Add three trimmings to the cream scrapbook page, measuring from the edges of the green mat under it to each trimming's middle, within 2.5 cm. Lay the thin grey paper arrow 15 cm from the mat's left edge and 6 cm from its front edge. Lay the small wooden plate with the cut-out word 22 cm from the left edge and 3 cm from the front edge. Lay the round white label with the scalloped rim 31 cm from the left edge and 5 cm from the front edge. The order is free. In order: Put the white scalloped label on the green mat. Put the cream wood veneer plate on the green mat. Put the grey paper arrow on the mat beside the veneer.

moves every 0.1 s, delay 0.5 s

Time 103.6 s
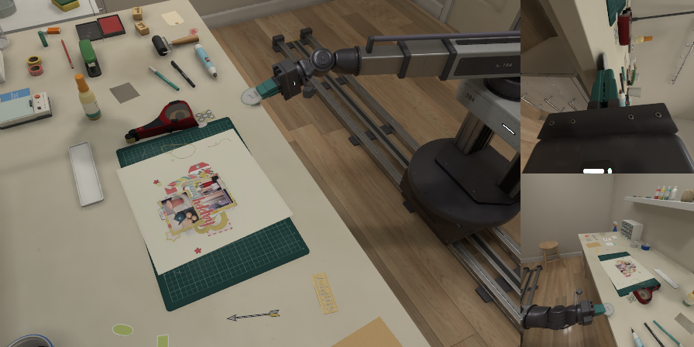C550 R505687479411524460478403490000e574675500

R500469500e501475500
R500471500e501475500
R500474500e500476499
R500480500e500477499
hold
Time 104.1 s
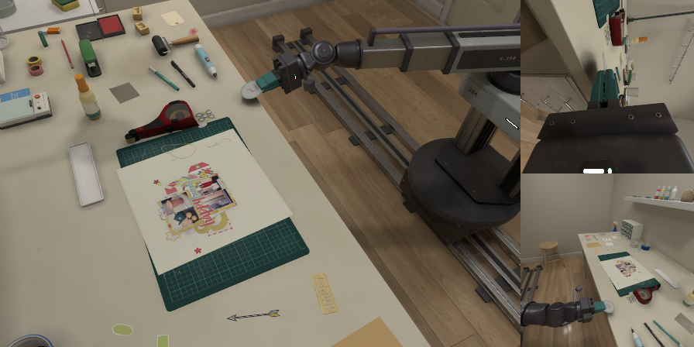C550 R505679479411523460479403490000e574667500

hold
hold
hold
hold
R498498491
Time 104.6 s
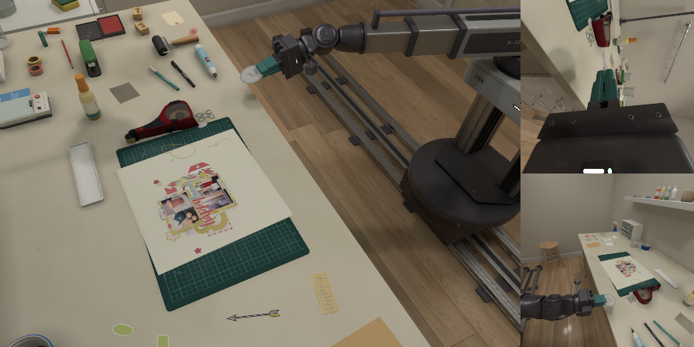C550 R505668479411524460478403490000e574656500

R496498480499500501500
R493499466
R490501458500500500500
R489503452501500498500
R489505451502500497500
R490507452502500496500
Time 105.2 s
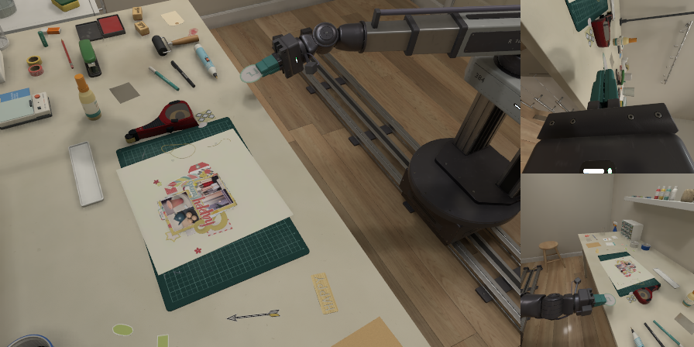C550 R505668476411523460478403491000e573656497

R490509452502500495500
R490511453503500494500
R490512453503500493500
R490514452504500491500
R491516453504500490500
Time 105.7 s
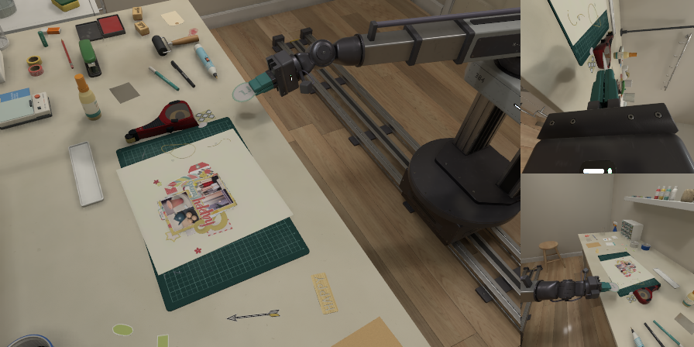C550 R500669456412526461476403489000e567657478

R493514463504500491500
R495512473503500493500
R497507486
hold
hold
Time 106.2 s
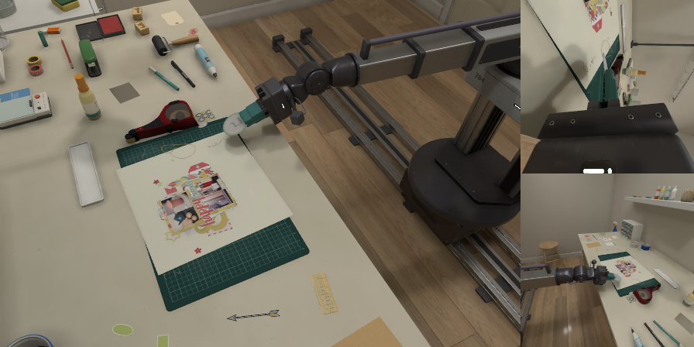C550 R494676430416540463463408484000e559656456

hold
R497505499501500498500
R493508497502500495500
R492509496502500495500
R494506497502500496516
